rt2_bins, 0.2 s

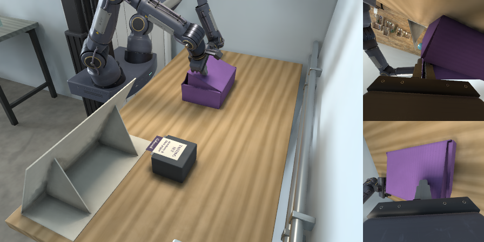R 534 -82 908, 7 50 -86, 0 -87 -50, 0. L 457 106 871, 0 -100 0, 96 0 -26, 7. Base. Camera 853 -1066 1459, -31 72 -62, 92 40 0

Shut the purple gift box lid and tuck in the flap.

0 128 128 128 128 128 128 255 127 137 128 129 130 128 216 128 128 128
